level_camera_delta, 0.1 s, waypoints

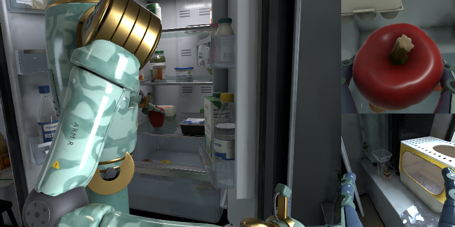R 212 248 380, 84 7 54, 55 -12 -83, 83, tips 0 -50 96, 0 49 97. L -77 244 1214, 41 56 72, 87 1 -49, 74, tips 0 43 98, 0 -41 97. Camera 535, -1 20 98, 100 4 0

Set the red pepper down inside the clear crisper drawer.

R500500500500500500500 L501501453500511500485t500485503i500530498
